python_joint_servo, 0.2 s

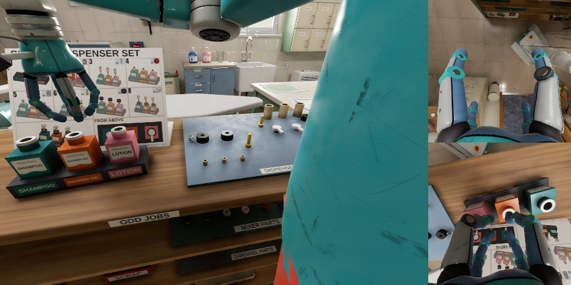R joints 68 40 -54 82 76 -99 62, 529 -201 160, 1 0 -100, 98 -20 1, 29, tips 0 -21 123, 21 0 123, 0 21 123, -21 0 123. L joints 80 67 -51 104 -79 107 -34, 436 285 323, 0 0 -100, 0 -100 0, 126, tips 0 73 123, 73 0 123, 0 -73 123, -73 0 123. Torso joints 547. Base. Head -58 31. Camera 124 -76 284, 45 -73 -52, -85 -53 0
right.servo_j([1.193, 0.701, -0.939, 1.424, 1.318, -1.723, 1.073])
right.gripper.move(0.029)
right.move_thumb(0.000, -0.021, 0.123)
right.move_index(0.021, 0.000, 0.123)
right.move_middle(0.000, 0.021, 0.123)
right.move_ring(-0.021, 0.000, 0.123)
left.servo_j([1.392, 1.166, -0.893, 1.808, -1.371, 1.876, -0.585])
left.gripper.move(0.126)
left.move_thumb(0.000, 0.073, 0.123)
left.move_index(0.073, 0.000, 0.123)
left.move_middle(0.000, -0.073, 0.123)
left.move_ring(-0.073, 0.000, 0.123)
torso.move(0.547)
base.move(0.000, 0.000, 0.000)
head.move(-1.013, 0.541)

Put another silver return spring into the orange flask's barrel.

right.servo_j([1.073, 0.884, -0.899, 1.684, 1.361, -1.724, 1.129])
